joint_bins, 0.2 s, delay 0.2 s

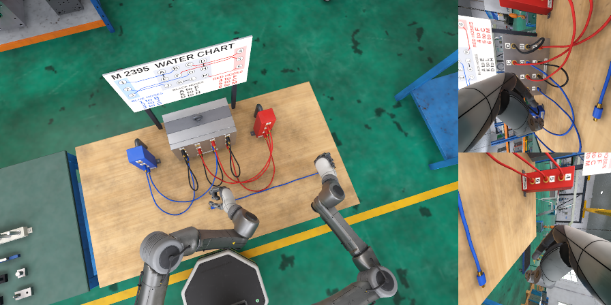R joints -4 75 -10 105 16 -46 9, 573 -689 132, 23 -72 -65, 95 31 0, 14, tips 15 29 134, 16 72 135, 7 47 80, -11 43 71. L joints 111 0 -110 96 67 -94 87, 569 -124 152, 23 72 -66, -95 31 0, 14, tips 15 -29 134, 16 -72 135, 7 -47 80, -11 -44 71. Torso joints 730. Base. Camera 459 -161 1350, 23 -8 -97, -30 -95 1

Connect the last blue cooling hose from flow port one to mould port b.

135 108 126 115 110 114 133 35 128 128 128 128 128 128 128 128 128 128 128 128 100 117 135 102 118 109 129 33 128 128 128 128 128 128 128 128 128 128 128 128 128 128 128 128
